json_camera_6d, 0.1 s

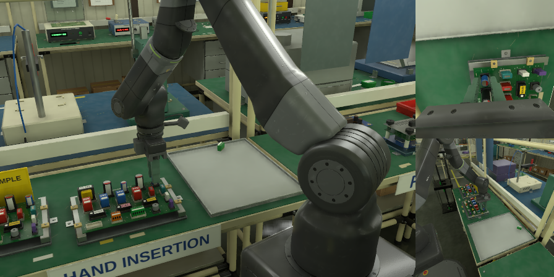R -145 100 1064, 1 91 42, 39 38 -84, 24. Camera 588, -1 -91 -42
{"arm": {"position": [-0.145, 0.100, 1.064], "rotation": [0.919, -0.172, 0.355, 0.394, 0.382, -0.836], "gripper": 0.024}}

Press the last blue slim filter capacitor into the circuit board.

{"arm": {"position": [-0.144, 0.100, 1.064], "rotation": [0.919, -0.173, 0.353, 0.393, 0.378, -0.838], "gripper": 0.024}}
